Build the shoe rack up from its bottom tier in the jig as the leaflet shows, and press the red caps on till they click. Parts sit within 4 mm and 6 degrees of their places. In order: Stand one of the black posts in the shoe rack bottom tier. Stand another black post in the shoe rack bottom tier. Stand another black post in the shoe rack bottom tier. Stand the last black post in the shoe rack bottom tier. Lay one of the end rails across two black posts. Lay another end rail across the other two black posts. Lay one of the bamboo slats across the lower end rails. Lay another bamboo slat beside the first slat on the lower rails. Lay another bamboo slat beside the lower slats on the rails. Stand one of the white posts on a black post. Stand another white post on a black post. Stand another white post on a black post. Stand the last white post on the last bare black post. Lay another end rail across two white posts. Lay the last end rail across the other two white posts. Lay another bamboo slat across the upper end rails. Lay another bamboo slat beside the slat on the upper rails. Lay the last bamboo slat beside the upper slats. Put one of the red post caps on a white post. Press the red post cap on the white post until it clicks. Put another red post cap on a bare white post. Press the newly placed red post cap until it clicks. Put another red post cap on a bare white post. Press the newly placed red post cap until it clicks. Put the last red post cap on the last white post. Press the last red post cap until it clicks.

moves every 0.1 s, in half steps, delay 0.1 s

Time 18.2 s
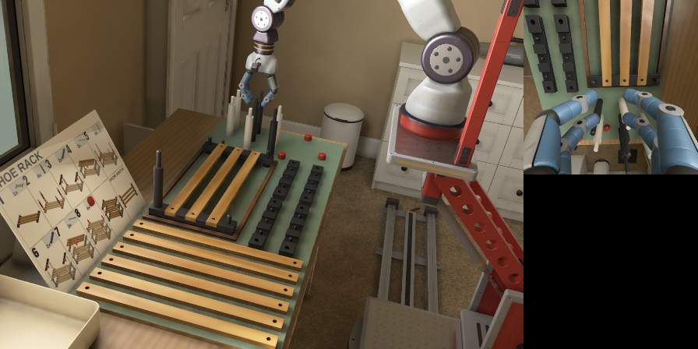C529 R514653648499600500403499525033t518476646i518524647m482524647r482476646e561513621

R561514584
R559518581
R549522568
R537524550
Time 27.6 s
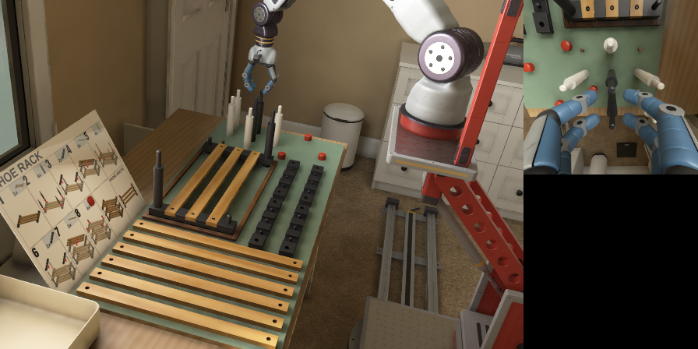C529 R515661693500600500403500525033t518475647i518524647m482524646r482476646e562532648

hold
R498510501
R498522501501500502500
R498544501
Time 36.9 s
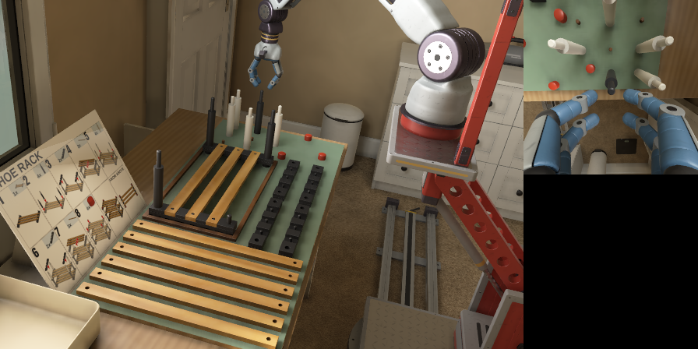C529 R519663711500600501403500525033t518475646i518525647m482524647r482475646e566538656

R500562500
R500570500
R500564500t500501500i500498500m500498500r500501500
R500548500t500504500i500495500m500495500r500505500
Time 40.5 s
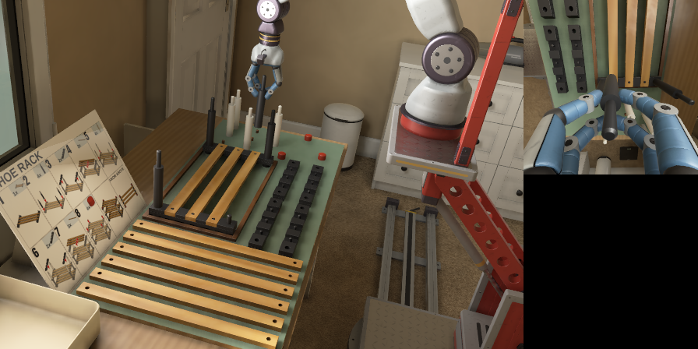C529 R516645637500600502403500525018t518484646i518517646m482505642r482494642e566506613

R487516394
R484518394
R485518393
R484518394
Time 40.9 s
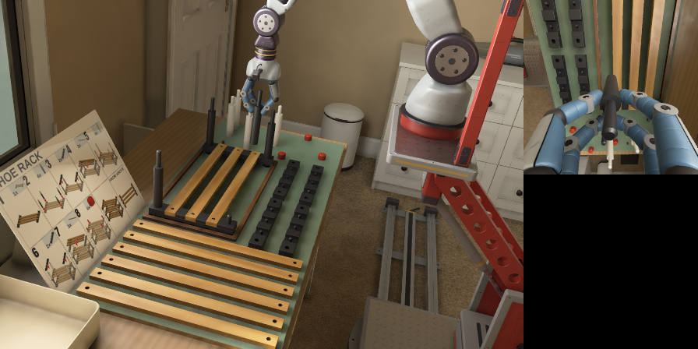C529 R513648614500600501403500525018t518484646i518517646m482505642r482494642e561506601

R482516395
R480516396
R480516396
R479518397
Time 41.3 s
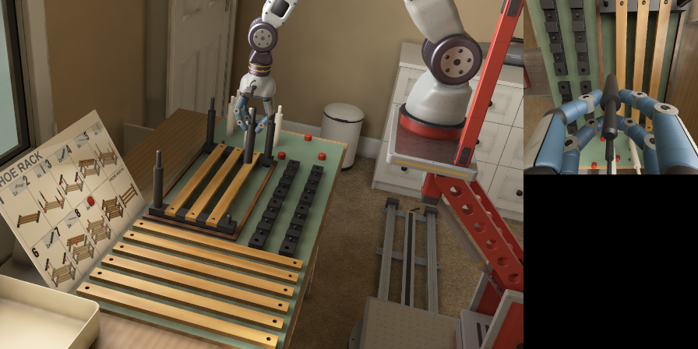C529 R509652591500600501403500525018t518484646i518517646m482505642r482494642e557508588

R479520397
R479520397
R479522397
R478524403
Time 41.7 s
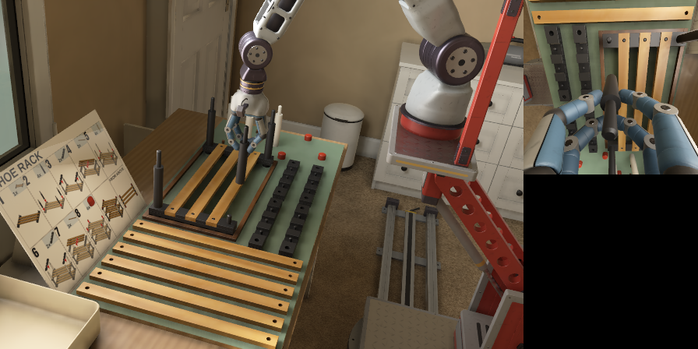C529 R505656568500600501403500525018t518484646i518517646m482505642r482494642e553513575

R481528419
R487530439
R493528467
R497524488
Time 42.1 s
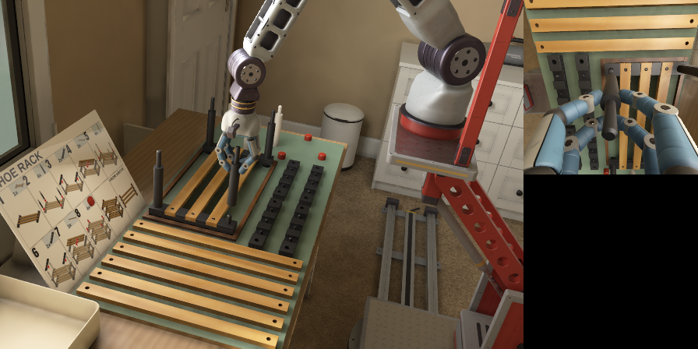C529 R501662551500600501403500525018t518484646i518517646m482505642r482494642e549520563

R500514500
hold
hold
hold
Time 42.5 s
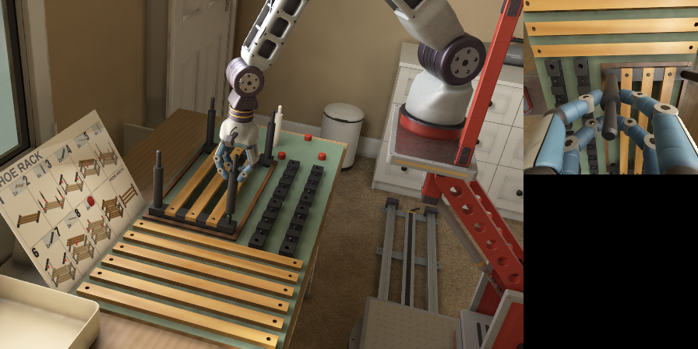C529 R501665549500600501403500525018t518484646i518517646m482505642r482494642e547522562

Rt500519491i500474489
R498504497502500499500
R497508495
R498510497501500497500
R498510501
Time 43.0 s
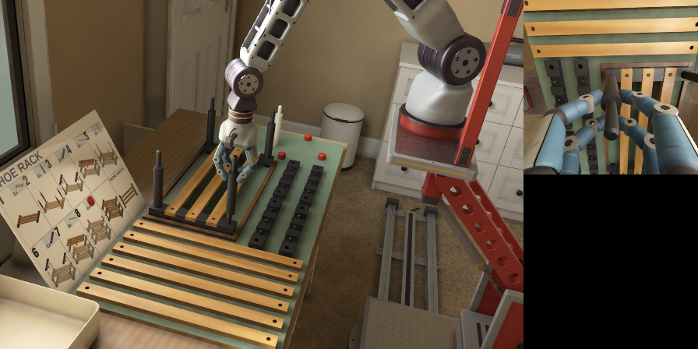C529 R500666549500600501403500525018t518484646i518518646m482505642r482494642e547523562

R498510501
R500510500
R500510500
R500512500
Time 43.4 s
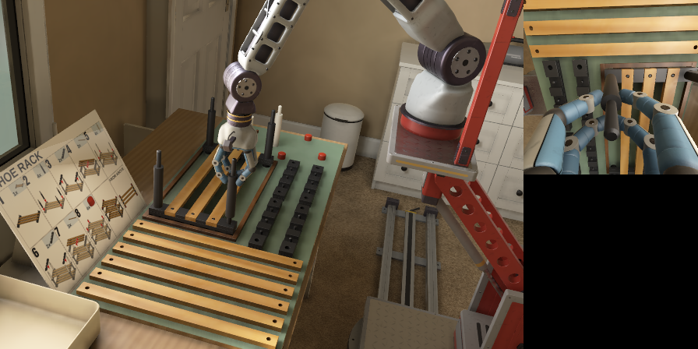C529 R500668549501600501403501525018t518484646i518518646m482505642r482494642e545525561

R500510500
R500510500
R502510499
R502512499
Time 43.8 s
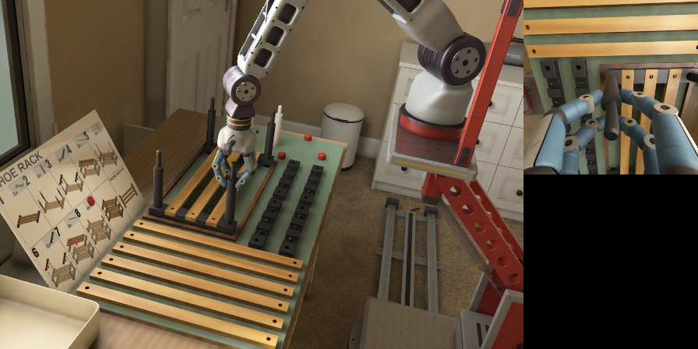C529 R500671549501600501403501525018t518484646i518518646m482505642r482494642e544526561

R500510500
R500510500
R500510500
R500510500
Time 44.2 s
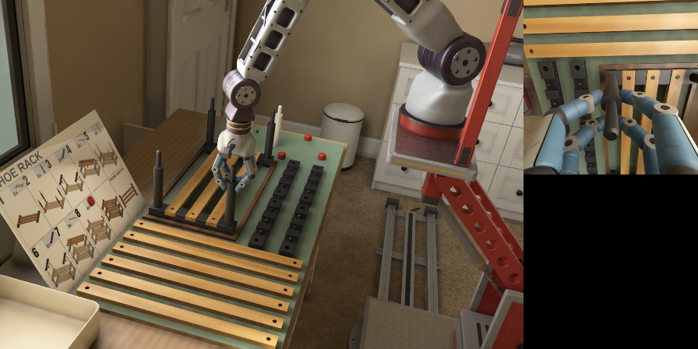C529 R500673549501600501403501525018t518484646i518518646m482505642r482494642e543528561

R500506500
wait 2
Rt500515494i500478492m500489495r500511495
Rt500506498i500491497m500496498r500504498
R500498500t500499500i500500501m500500499r500499500
Ri500501500m500501500
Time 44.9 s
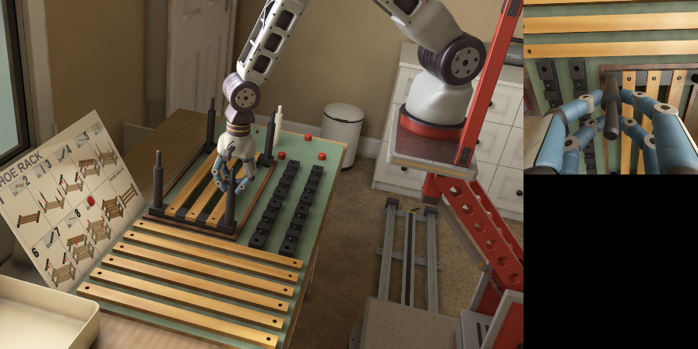C529 R500674549501600501403501525019t518484646i518518646m482506642r482494642e543529560

R500498500
R500496500t500500499i500501499m500501500r500499500
R500490500t500498500i500502500m500502500r500498500
R500480500t500493500i500506500m500509502r500491502
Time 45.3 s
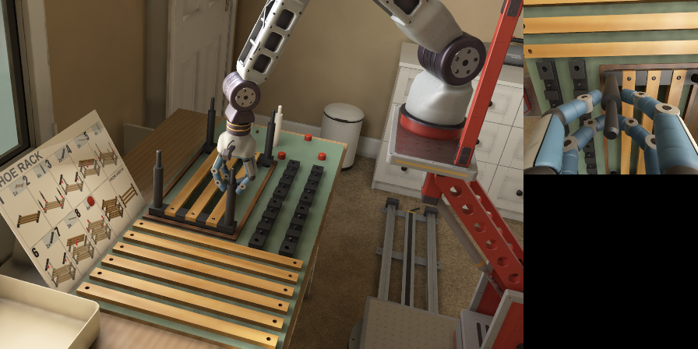C529 R500674549501600501403501525023t518482646i518520647m482507643r482492643e543529560

R500456500i500505500m500513503r500487503
R500434500t500499500i500499500m500509503r500491503
R500424500t500499500i500501500m500509502r500491502
R502426503t500495500i500505500m500510501r500491501
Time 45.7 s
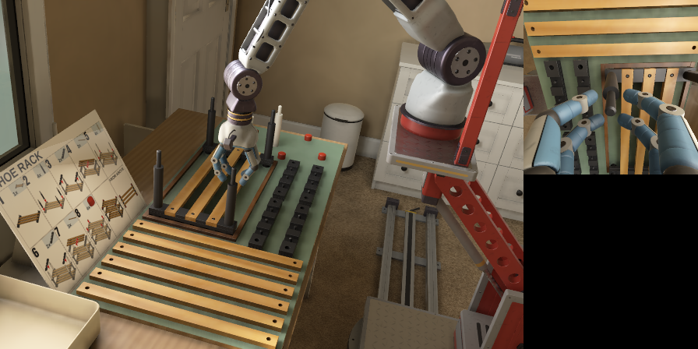C529 R500665549501600501403501525032t518476646i518524647m482518645r482482645e547522562

R509444518t500492501i500508500m500511501r500489501
R520470535i500506500
R531500556
R541520571
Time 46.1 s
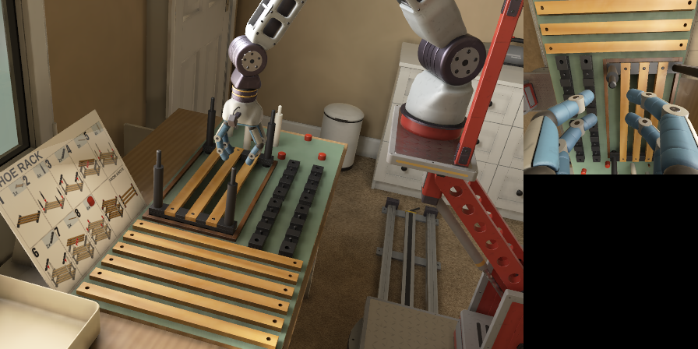C529 R502653552501600501403501525045t518470647i518530647m482529647r482471647e554514566

R546534582m500501500
R550540584
R551544586501500502500
R550544584
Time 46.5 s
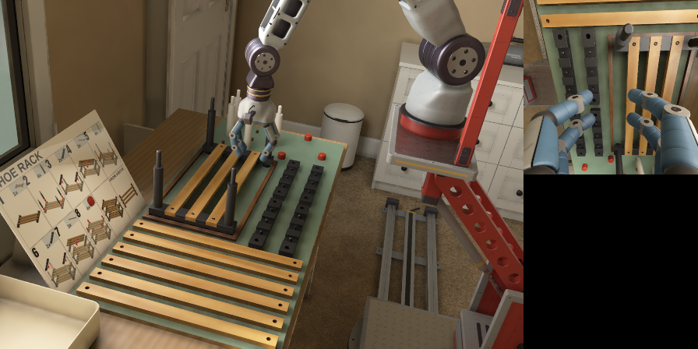C529 R512659569501600501403501525046t518469647i518531647m482530647r482469647e553513575

R550544584500500500500
R550546584498500501500
R550546584
R549546583
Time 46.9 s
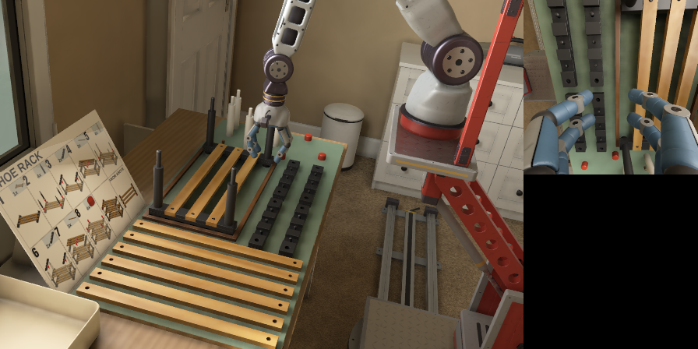C529 R522669587500600500403500525046t518469647i518531647m482531647r482469647e549516587

R548548581500500500500
R548550581
R547554579
R544556576
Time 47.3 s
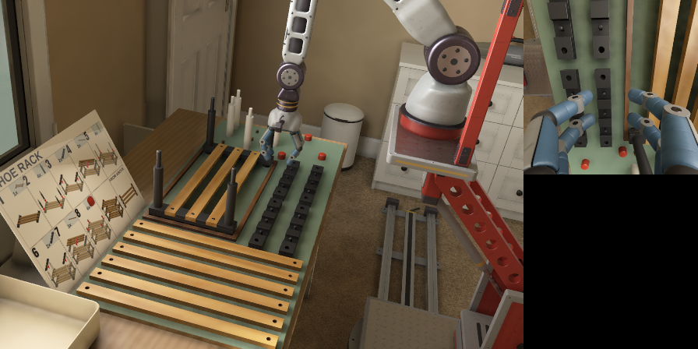C529 R533680605500600500403500525046t518469647i518531647m482531647r482469647e545524603

R537556564
R526554548
R515544524
R505530508
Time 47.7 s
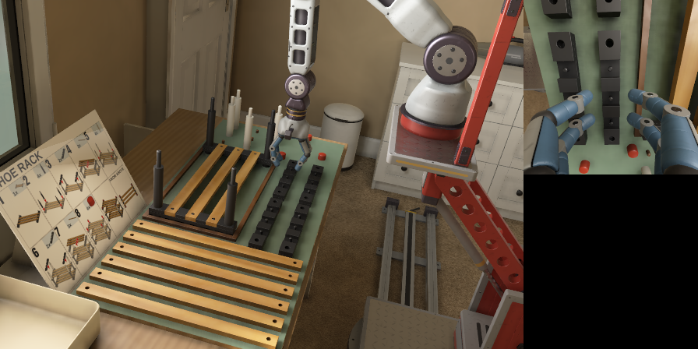C529 R541692619500600500403500525046t518469647i518531647m482531647r482469647e542535619

R501516502
hold
hold
hold
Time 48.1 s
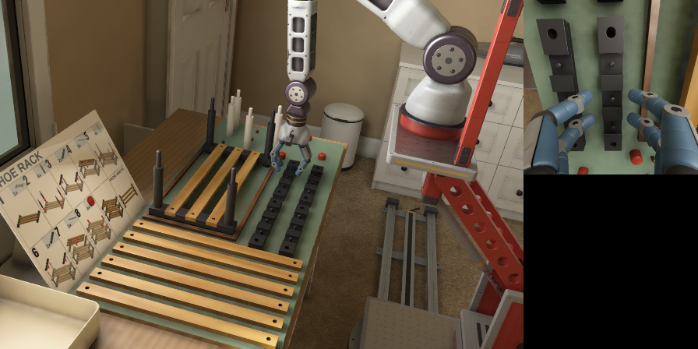C529 R542696620500600500403500525046t518469647i518531647m482531647r482469647e540539621

R498508501
R497518502501500502500
R497534502
R498542501t500503500i500498500m500498500r500502500
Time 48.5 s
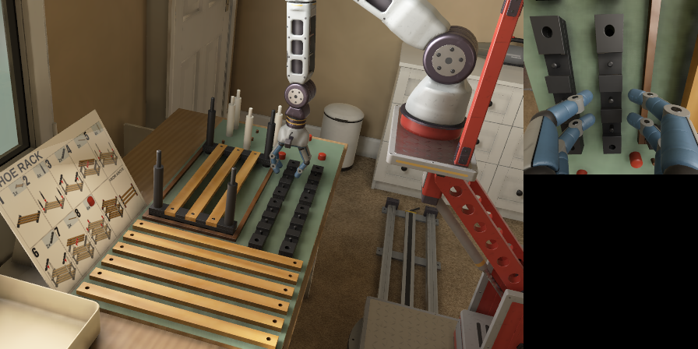C529 R541699621499600501403499525046t518469647i518531647m482531647r482469647e539541621

R500538500t500506500i500495500m500495500r500505500
R502526499t500506500i500495500r500505500
Rt500506500i500495500m500495500r500505500
Rt500506500i500495500m500495500r500505500
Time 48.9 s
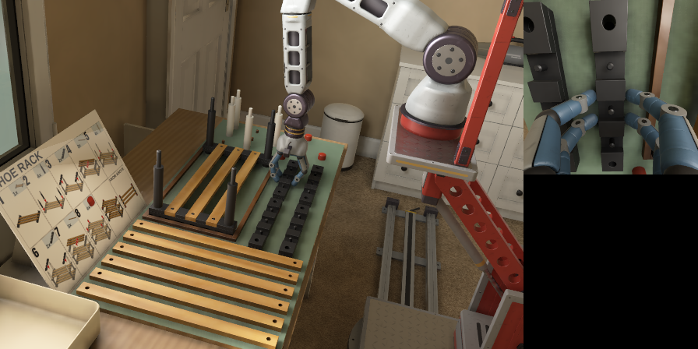C529 R541706621499600501403499525036t518475647i518527647m482526647r482474647e536549623

R500500500t500501500i500495500m500495500r500505500
Rt500503499i500498499m500498499r500502499
Rt500510496i500488496m500488496r500512496
Rt500518494i500478492m500478492r500522492
Rt500522491i500471488m500471488r500529488
Ri500471488r500527489
R500498500t500520492
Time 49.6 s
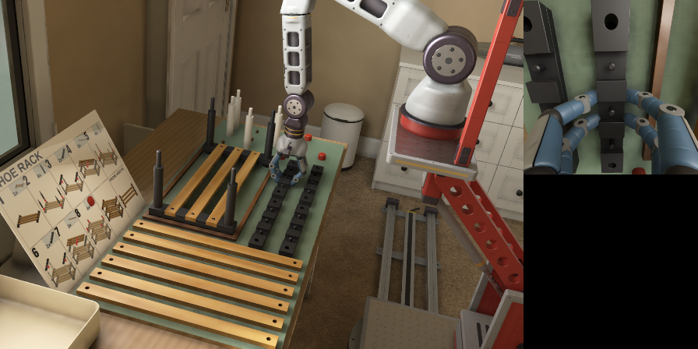C529 R541706621499600501403499525030t518479646i518525646m482524646r482478646e536549623

R500488500
R500476500
R498454501
R498436501
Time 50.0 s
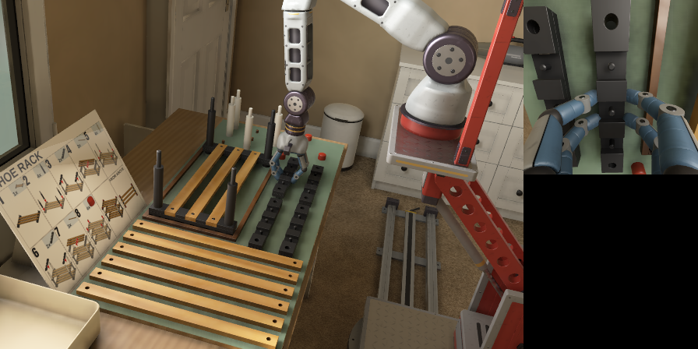C529 R541703621499600501403499525030t518479646i518525646m482524646r482478646e537547622

R500424500
R499420498
R499416498500498500500
R500418500499492498500
